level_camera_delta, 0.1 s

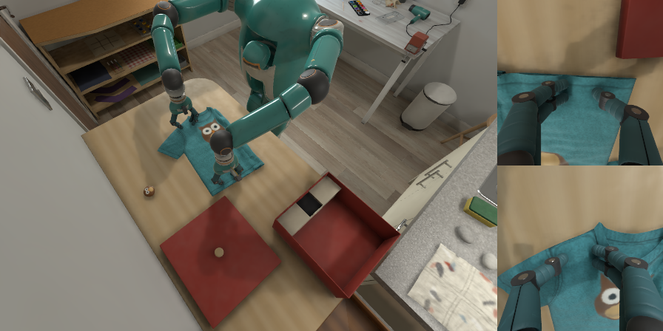R -259 780 647, -2 100 1, 82 1 58, 34, tips 0 -26 145, 12 25 147, -12 25 146. L -68 781 384, 1 100 0, -82 1 -57, 34, tips 0 26 146, 12 -25 147, -12 -25 146. Base. Camera 799, 1 87 49, 100 -1 0

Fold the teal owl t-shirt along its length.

R500503500500500500499t500500500i500501500m500500501 L500504500500500500500t500501500i500500500m500500500
